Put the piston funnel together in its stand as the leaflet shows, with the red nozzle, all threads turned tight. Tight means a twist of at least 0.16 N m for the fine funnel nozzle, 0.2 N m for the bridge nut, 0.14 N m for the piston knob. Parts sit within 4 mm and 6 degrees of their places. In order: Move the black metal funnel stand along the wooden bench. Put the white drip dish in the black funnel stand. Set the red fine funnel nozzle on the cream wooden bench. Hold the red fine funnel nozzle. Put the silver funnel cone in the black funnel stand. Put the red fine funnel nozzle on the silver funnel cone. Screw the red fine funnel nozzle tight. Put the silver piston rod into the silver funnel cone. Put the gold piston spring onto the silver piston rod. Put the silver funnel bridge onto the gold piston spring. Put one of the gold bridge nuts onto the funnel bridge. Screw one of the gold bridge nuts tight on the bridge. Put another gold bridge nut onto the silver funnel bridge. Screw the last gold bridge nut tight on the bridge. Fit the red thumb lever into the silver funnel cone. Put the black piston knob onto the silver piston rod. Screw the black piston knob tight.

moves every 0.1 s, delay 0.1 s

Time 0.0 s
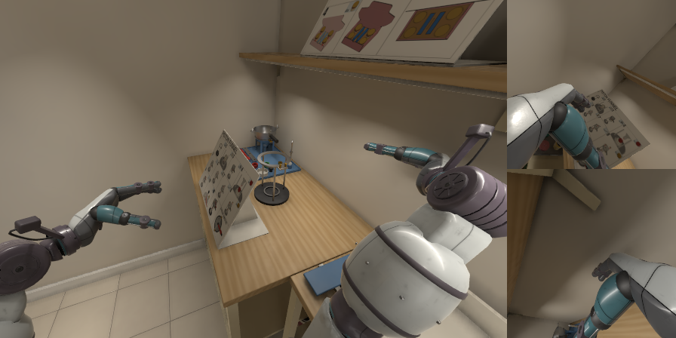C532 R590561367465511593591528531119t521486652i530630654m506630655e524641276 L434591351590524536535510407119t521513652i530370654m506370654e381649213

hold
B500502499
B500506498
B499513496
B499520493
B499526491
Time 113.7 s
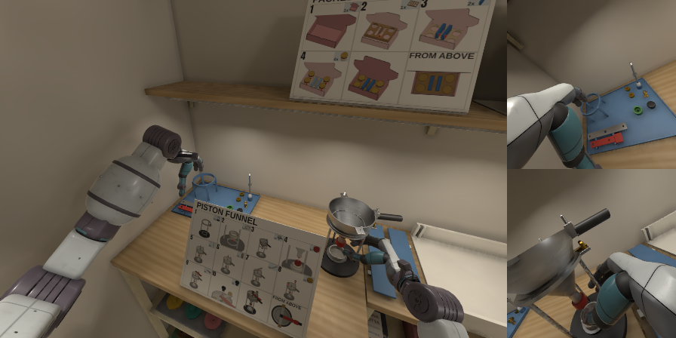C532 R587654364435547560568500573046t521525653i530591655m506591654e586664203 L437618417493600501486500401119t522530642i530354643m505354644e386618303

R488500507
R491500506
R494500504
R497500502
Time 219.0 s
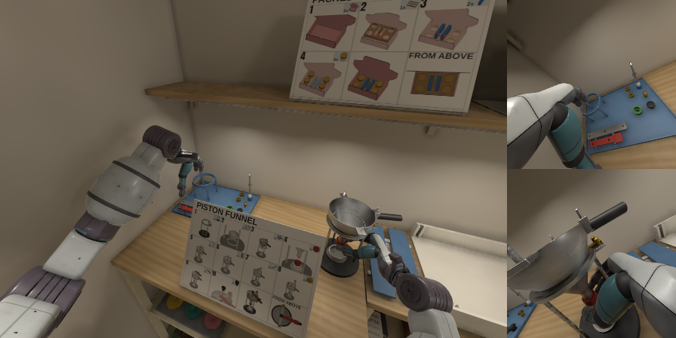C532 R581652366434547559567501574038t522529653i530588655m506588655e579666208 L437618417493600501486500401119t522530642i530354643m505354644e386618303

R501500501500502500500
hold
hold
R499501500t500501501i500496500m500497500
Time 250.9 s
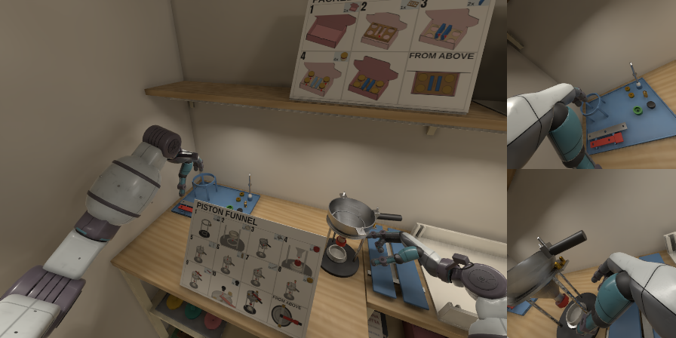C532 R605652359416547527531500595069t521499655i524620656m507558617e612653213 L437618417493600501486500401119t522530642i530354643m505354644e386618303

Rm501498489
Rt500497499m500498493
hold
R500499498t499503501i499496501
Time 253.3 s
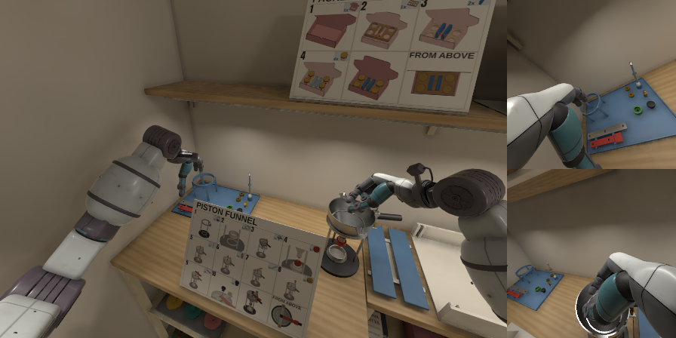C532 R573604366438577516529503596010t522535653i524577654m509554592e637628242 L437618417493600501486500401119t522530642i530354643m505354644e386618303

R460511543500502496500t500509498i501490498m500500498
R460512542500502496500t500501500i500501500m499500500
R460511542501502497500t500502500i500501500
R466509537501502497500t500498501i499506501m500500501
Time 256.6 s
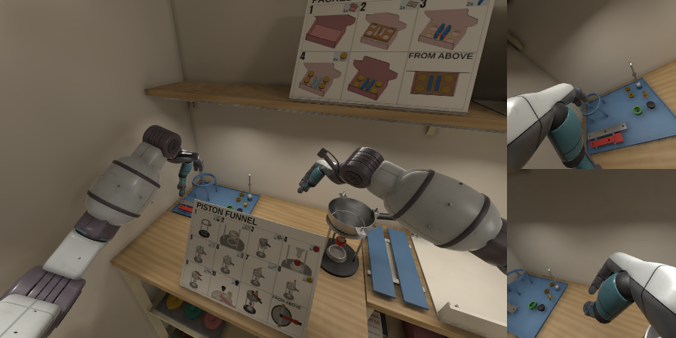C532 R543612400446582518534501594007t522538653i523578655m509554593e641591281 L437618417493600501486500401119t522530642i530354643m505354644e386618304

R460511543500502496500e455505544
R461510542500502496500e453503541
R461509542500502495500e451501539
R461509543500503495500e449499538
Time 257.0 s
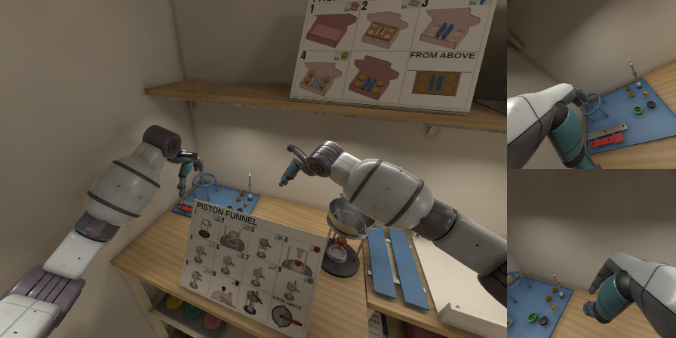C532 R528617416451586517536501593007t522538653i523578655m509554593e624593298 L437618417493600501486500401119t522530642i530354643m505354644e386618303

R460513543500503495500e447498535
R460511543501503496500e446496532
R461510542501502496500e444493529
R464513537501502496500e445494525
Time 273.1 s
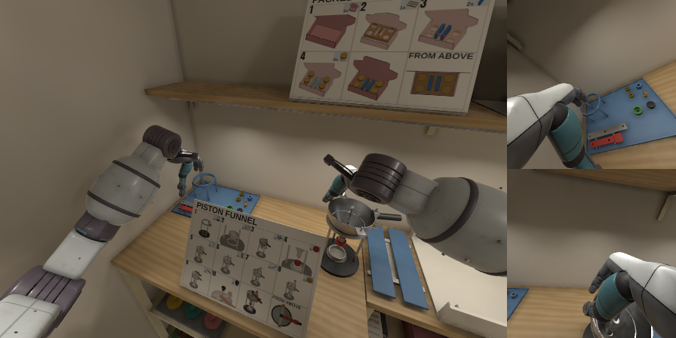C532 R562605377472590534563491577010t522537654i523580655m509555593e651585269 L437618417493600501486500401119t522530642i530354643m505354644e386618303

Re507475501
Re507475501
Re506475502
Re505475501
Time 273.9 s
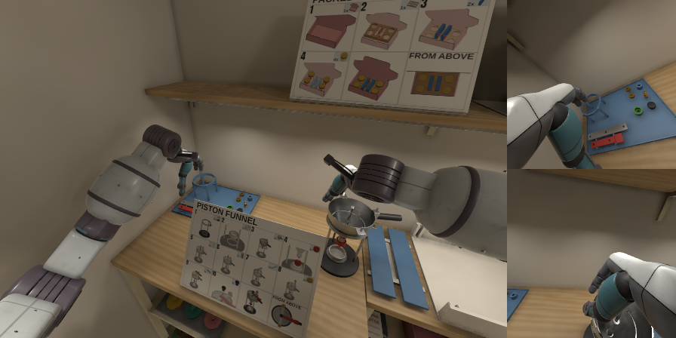C532 R562605377472590534563490577010t522537654i523580655m509555593e655567270 L437618418493600501486500401119t522530642i530354643m505354644e386618303

Re502475501
Re501476502
Re501476502
Re500477502
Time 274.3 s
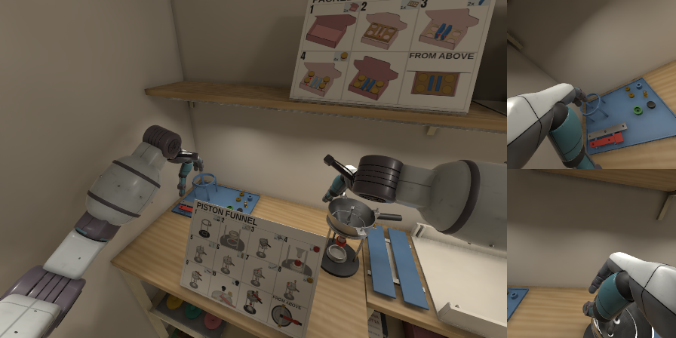C532 R562605377472590534563490577010t522537654i523580655m509555593e655557271 L437618417493600501486500401119t522530642i530354643m505354644e386618303

R500499500500500501500e500476501
Re499475501
Re497477503
Re497476503
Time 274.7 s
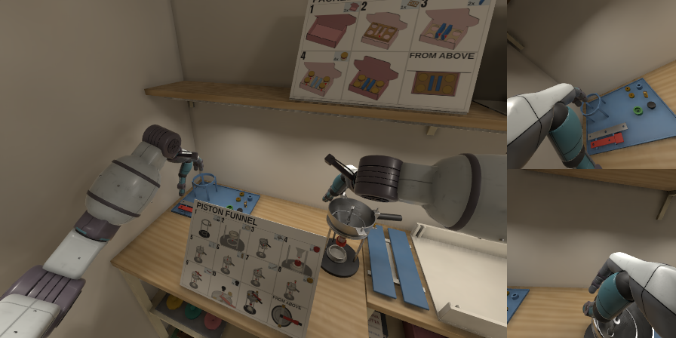C532 R562605377471590534563491577010t522537654i523580655m509555593e655547272 L437618417493600501486500401119t522530642i530354643m505354644e386618303

Re496475503
R500500500e495475503
Re495475503
Re493474504
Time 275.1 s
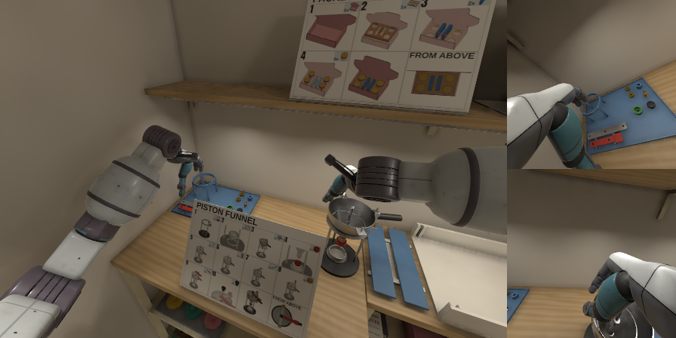C532 R562605377471590534563491577010t522537654i523580655m509555593e654538273 L437618417493600501486500401119t522530642i530354643m505354644e386618303

Re493475504
Re493477503
hold
hold
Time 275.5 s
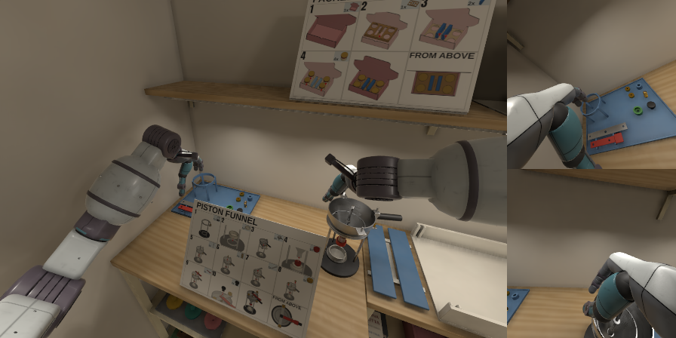C532 R562605377471590534563491577010t522537654i523580655m509555593e652527274 L437618417493600501486500401119t522530642i530354643m505354644e386618303

hold
hold
R493502505
R484504511500498500500
R472510520499497500500
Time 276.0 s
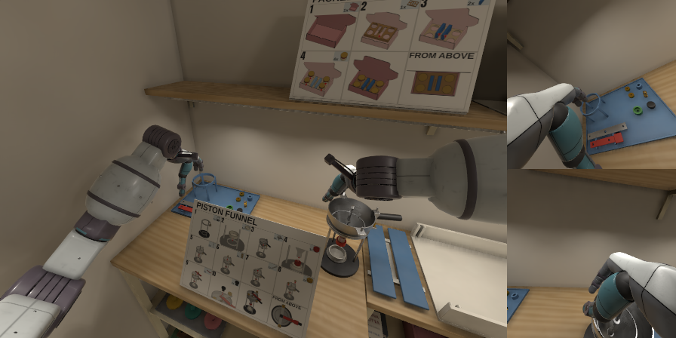C532 R562605378471590534563491577010t522537654i523580655m509555593e651527275 L437618417493600501486500401119t522530642i530354643m505354644e386618303

R463515527499496500500e472501538
R458520530499496500500e466503543
R459523531500497500500e465507542
R461527530500497500500e465513540
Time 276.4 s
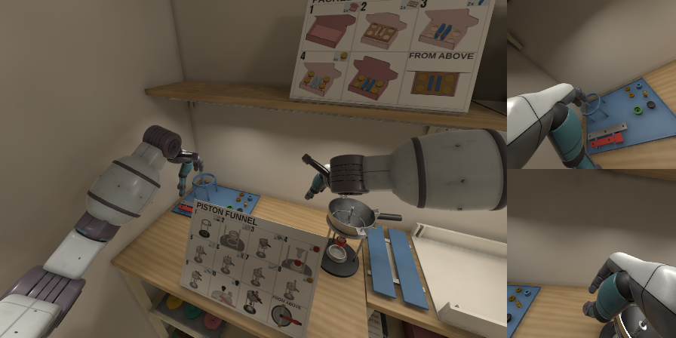C532 R548611388470590531559492580010t522537654i523580655m509555593e640527289 L437618417493600501486500401119t522530642i530354643m505354644e386618303

R463529530501497500500e465516537
R463529530501497500500e464518534
R463530530501497501500e463519532
R463531530500497501500e462521530
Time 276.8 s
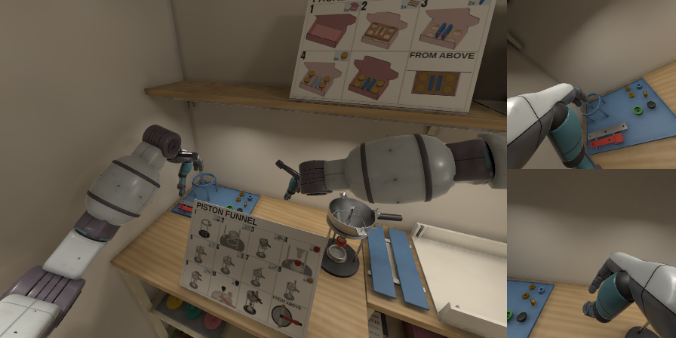C532 R532622400469590529556493583010t522537654i523580655m509555593e625533305 L437618417493600501486500401119t522530642i530354643m505354644e386618303

R463531531500497500500e462522528
R463530531501497500500e460523526
R463530530501498500500e460524524
R464529530501498500500e459525521
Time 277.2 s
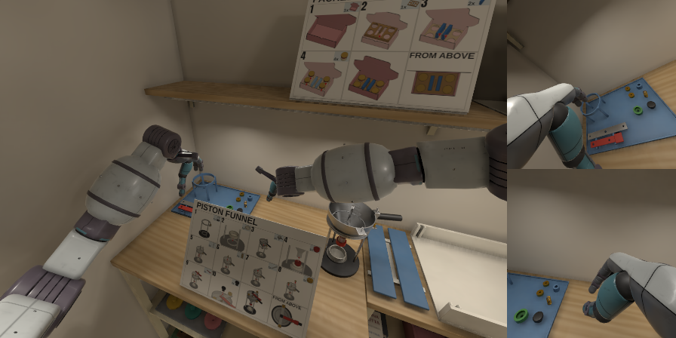C532 R517635412467591527552494585010t522537654i523580655m509555593e609541317 L437618417493600501486500401119t522530642i530354643m505354644e386618303

R464530530501497500500e458526519
R463529531501497500500e456526517
R464530530500497500500e455527515
R468527526e460525512
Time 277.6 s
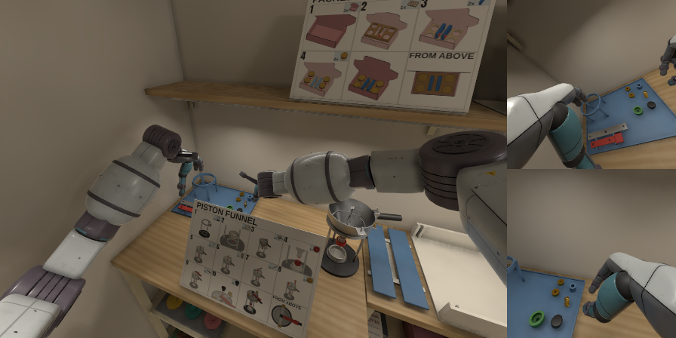C532 R501647425466591525548494587010t522537654i523580655m509555593e592551325 L437618417493600501486500401119t522530642i530354643m505354644e386618303

R475520522501499501500e467520508
R484514514502499501500
R493507508
R498502503501500500500
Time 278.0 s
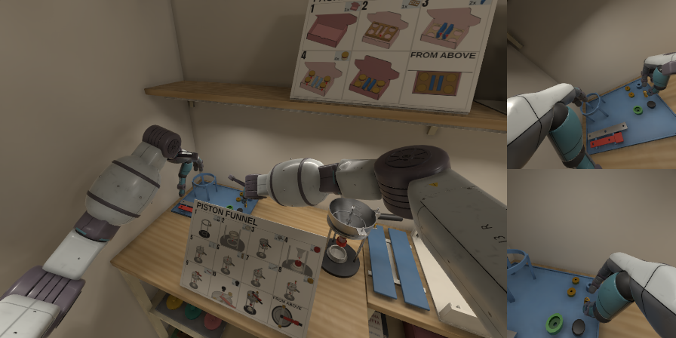C532 R490656433465590524546494589010t522537654i523580655m509555593e578559329 L437618417493600501486500401119t522530642i530354643m505354644e387618303

hold
hold
R501501500
hold
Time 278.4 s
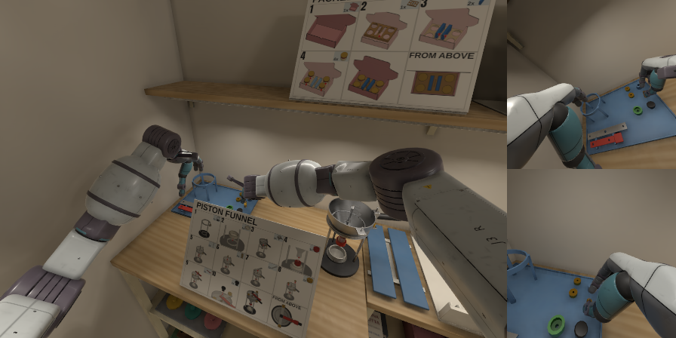C532 R489657434465590525546494589010t522537654i523580655m509555593e576560329 L437618417493600501486500401119t522530642i530354643m505354644e386618303

hold
R501502502499500500500
R501505504498500501500
R502509505498500501500
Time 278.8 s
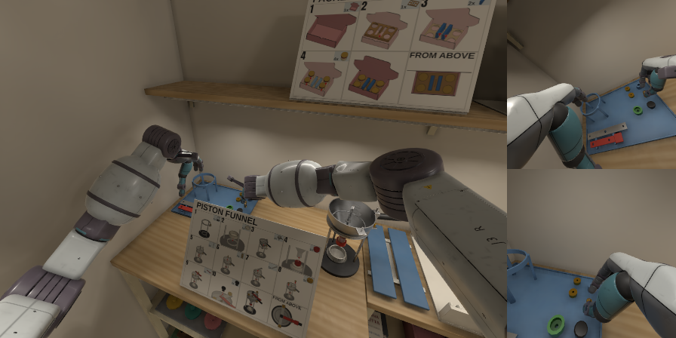C532 R490657434465590524546494589010t522537654i523580655m509555593e576561329 L437618417493600501486500401119t522530642i530354643m505354644e386618303

R502512505498499502500
R501513504498499501500
R500513502e494506500
R499510500
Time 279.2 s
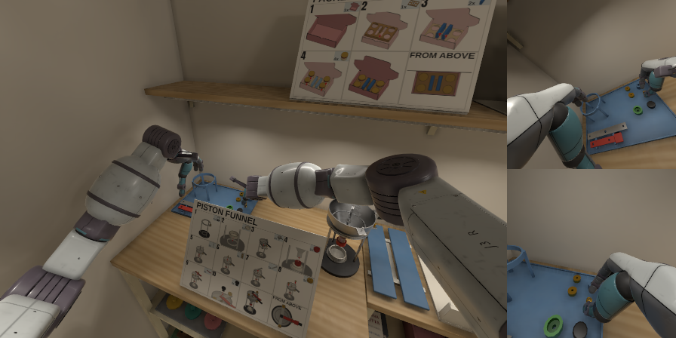C532 R490662436463590521545498589010t522537654i523580655m509555593e575564329 L437618417493600501486500401119t522530642i530354643m505354644e386618303

R500506499
hold
R501501500
hold
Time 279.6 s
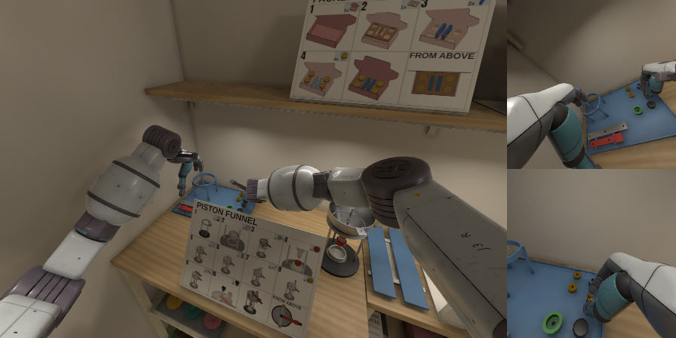C532 R490665436463591521545498589010t522537654i523580655m509555593e574566329 L437618417493600501486500401119t522530642i530354643m505354644e386618303

hold
Rt500504500i500497500
Rt499507500i500494500
hold
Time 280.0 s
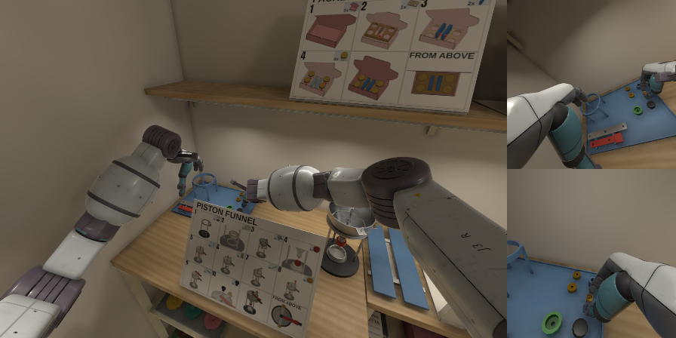C532 R490665436463591521545498589009t522537654i523580655m509555593e574566329 L437618417493600501486500401119t522530642i530354643m505354644e386618303

Rt500507500i501494500
Rt500502499i500498499
Rt501505498i501495498m500500499
Rt501507497i501493498m500499496
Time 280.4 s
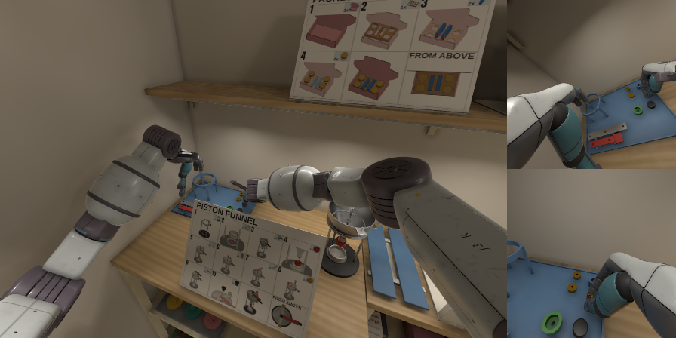C532 R490665436463591521545498589002t521543654i524575656m509555593e574566329 L437618417493600501486500401119t522530642i530354643m505354644e386618303

hold
Rm500500496
Rm500500496
Rm500500496
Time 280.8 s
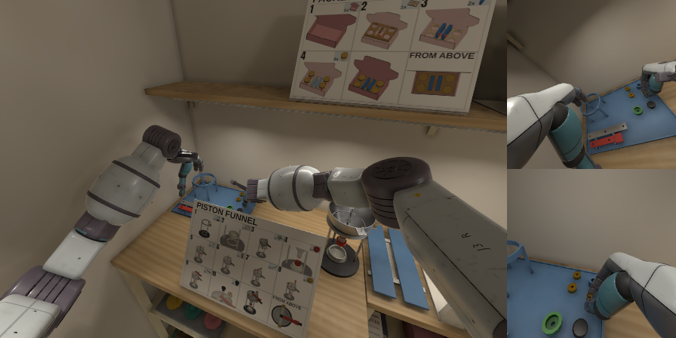C532 R490665436463591521545498589000t521543653i524574655m509554589e574566329 L437618417493600501486500401119t522530642i530354643m505354644e386618303

R500499500m500500496
R499496500
R500491500m500500496
R501482499
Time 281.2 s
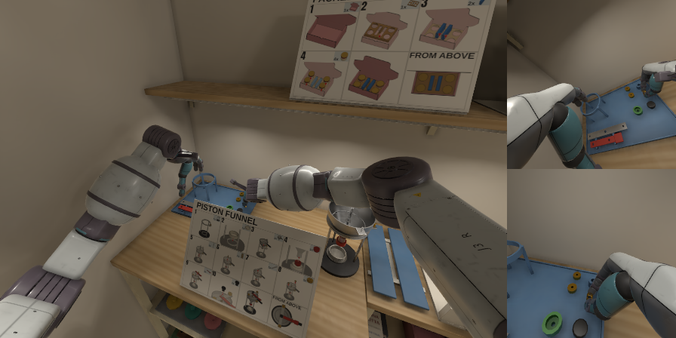C532 R490664436463591521545498589001t521543653i524574655m509554584e574565329 L437618417493600501486500401119t522530642i530354643m505354644e386618303

R505475496500501500500e512481500
R516470487500502500500e525474496
R529468478500503500500e539471492
R536466473500503500500e546470487
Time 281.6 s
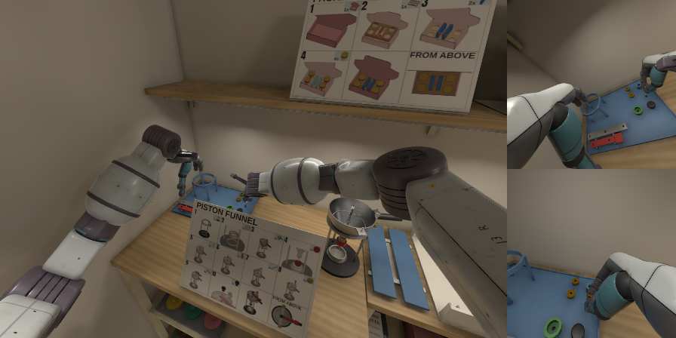C532 R493655434463590522546497589001t521543653i524574655m509554581e580558328 L437618417493600501486500401119t522530642i530354643m505354644e387618303

R538468472499503500500e546472485
R537468472499503500500e544472483
R536468472498503500500e543473481
R536468472498503500500e541473479
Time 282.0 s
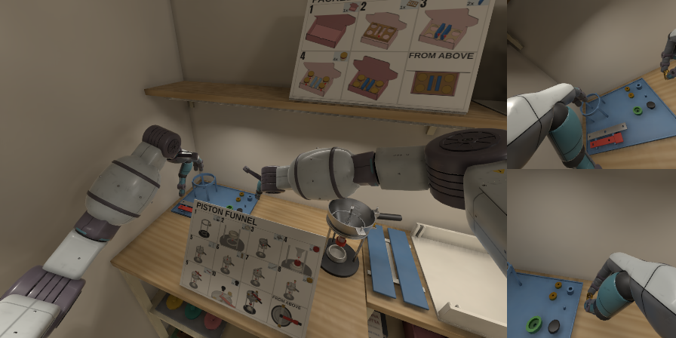C532 R508641423464590524551497586001t521543653i524574655m509554581e598547323 L437618417493600501486500401119t522530642i530354643m505354644e386618303

R536467472499503500500e540474477
R537467472499503500500e538475475
R537467472499503500500e537477473
R537467472499503500500e536477471
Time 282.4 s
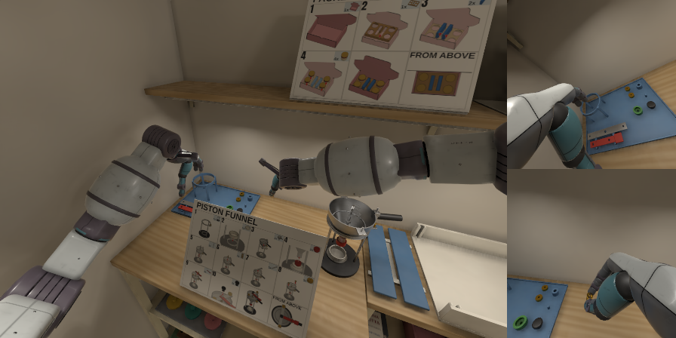C532 R522628411465590526555497584001t521543653i524574655m509554581e615537313 L437618417493600501486500401119t522530642i530354643m505354644e386618303

R536468472499503500500e535479469
R536468472499503500500e534481468
R536467472499503500500e533481466
R537469472498503500500e532483464
